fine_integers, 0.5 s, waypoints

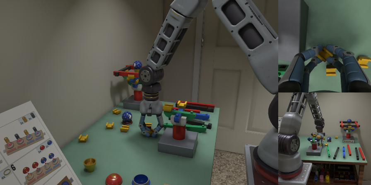R 761 -136 801, 0 0 -100, 97 25 0, 6, tips 19 -11 145, 18 11 146, -18 11 146, -18 -12 146. Base. Camera 494 672 1263, 35 -88 -32, -93 -36 -2
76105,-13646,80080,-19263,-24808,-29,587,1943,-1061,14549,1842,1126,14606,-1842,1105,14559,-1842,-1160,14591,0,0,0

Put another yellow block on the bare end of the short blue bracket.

75236,-13627,96546,-24644,-19353,-65,0,1844,289,13874,1842,-974,13588,-1842,-935,13557,-1842,939,13572,10,-1,1
